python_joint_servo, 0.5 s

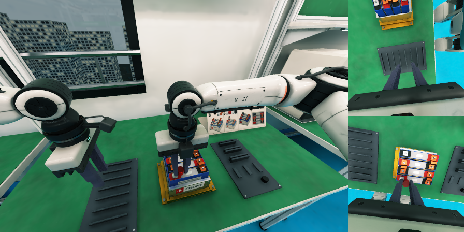R joints 102 30 -93 117 -79 89 -95, 358 -82 153, 0 -1 -100, 3 -100 1, 23. L joints 109 44 -99 118 104 -88 -16, 383 163 166, 0 0 -100, -100 -2 0, 38. Torso joints 333. Base. Camera 156 -18 519, 80 -17 -58, -21 -98 0
right.servo_j([1.789, 0.524, -1.620, 2.046, -1.373, 1.546, -1.655])
right.gripper.move(0.023)
left.servo_j([1.905, 0.770, -1.728, 2.056, 1.820, -1.529, -0.284])
left.gripper.move(0.038)
torso.move(0.333)
base.move(0.000, 0.000, 0.000)

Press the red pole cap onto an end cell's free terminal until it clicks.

right.servo_j([1.782, 0.474, -1.615, 2.013, -1.380, 1.539, -1.639])
right.gripper.move(0.000)
left.servo_j([1.904, 0.771, -1.728, 2.057, 1.820, -1.528, -0.285])
